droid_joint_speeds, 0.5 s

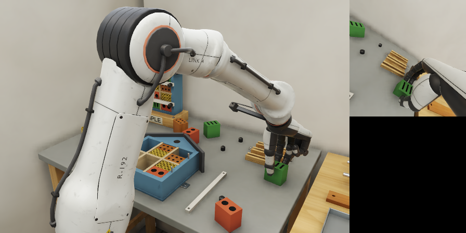R joints 2 15 105 2 27 -19, 696 15 879, 0 0 -100, 100 6 0, 46, tips 22 31 177, 33 98 178, 9 100 178, -14 57 94, -31 55 85. Torso joints 392. Base. Camera -73 -354 1384, 63 67 -39, 73 -69 -2

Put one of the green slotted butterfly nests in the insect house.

[0.00, 0.01, 0.00, 0.00, -0.01, 0.00, 0.83, -0.001, 0.009, -0.001, 0.000, -0.011, 0.000, 0.000, -0.013, 0.000, 0.000, 0.000, 0.000, 0.000, 0.000, 0.000, 0.000, 0.000, 0.000, 0.000]
